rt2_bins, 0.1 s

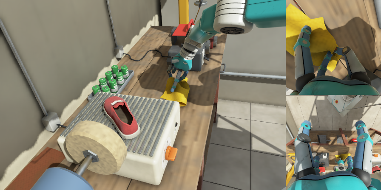R 352 50 1158, 0 0 -100, 0 100 0, 126, tips 0 -73 123, 72 0 123, 0 72 123, -72 0 123. L 607 439 862, 23 38 -89, 48 76 45, 0, tips 0 4 122, 72 0 123, 0 -7 123, -73 0 123. Camera -120 839 1394, 77 -27 -58, -41 -90 -12

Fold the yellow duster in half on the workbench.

0 128 128 128 128 128 128 0 128 128 128 128 128 128 128 128 128 128 128 128 129 129 123 133 125 125 255 128 128 128 128 128 128 128 128 128 128 128 128
